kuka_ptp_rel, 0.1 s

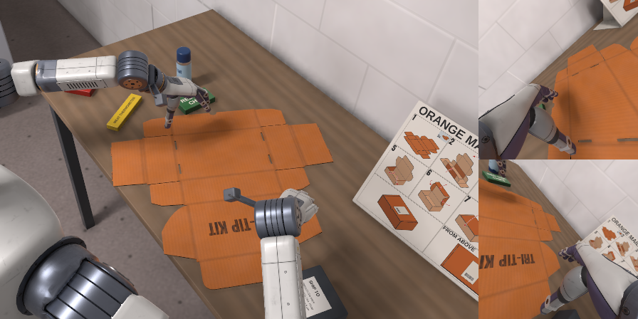R joints 14 61 -4 128 51 -78 31, 493 -328 940, 11 2 -99, 99 9 11, 96, tips 15 -12 123, 21 106 124, 4 106 125, -13 107 122, -28 104 102. L joints 72 31 -73 90 52 -59 35, 663 63 919, 11 -7 -99, -89 43 -13, 96, tips 15 12 123, 21 -106 124, 4 -106 125, -13 -107 122, -28 -104 102. Torso joints 646. Base. Camera -109 -531 1798, 60 33 -73, 54 -84 7

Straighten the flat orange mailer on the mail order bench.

R: PTP_REL {A1 -1.03, A2 -2.04, A3 -2.09, A4 -0.11, A5 -3.65, A6 2.13, A7 0.03}
L: PTP_REL {A1 -1.48, A2 -0.23, A3 -0.56, A4 -3.00, A5 3.84, A6 4.97, A7 -7.87}
